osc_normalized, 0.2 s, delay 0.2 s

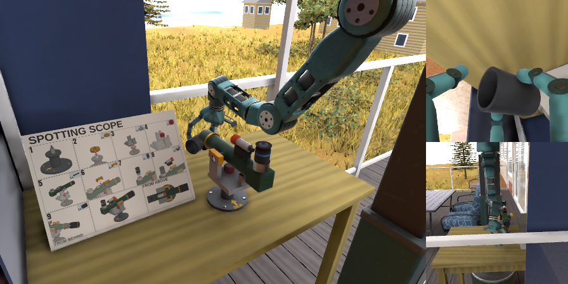R 593 78 89, 11 41 -91, -52 80 30, 73, tips 0 -54 153, 35 20 153, -34 20 153. Base. Camera -249 572 589, 74 -49 -46, -53 -84 4

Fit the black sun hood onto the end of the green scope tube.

[-0.009, 0.037, 0.069, 0.003, 0.005, 0.212, 0.22, 0.000, 0.000, 0.000, 0.000, 0.000, 0.000, 0.000, 0.000, 0.000, 0.000, 0.000, 0.000]
